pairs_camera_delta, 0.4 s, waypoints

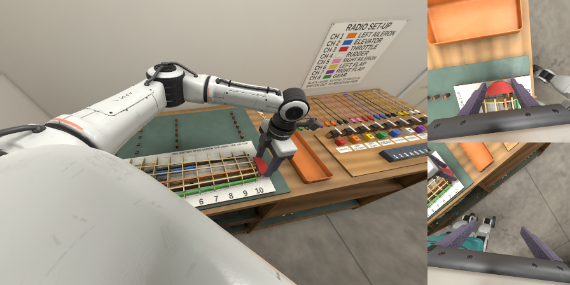R 335 162 140, -1 66 76, 83 43 -36, 128. L 185 81 530, 1 65 76, 18 74 -64, 71. Base. Head 34 49. Camera 503, 0 -66 -75

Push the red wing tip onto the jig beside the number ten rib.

R: position x=+0 y=+0 z=+0 | L: position x=-17 y=+2 z=-2 rotation rx=-0.2 ry=-0.2 rz=+0.1 grip=-6
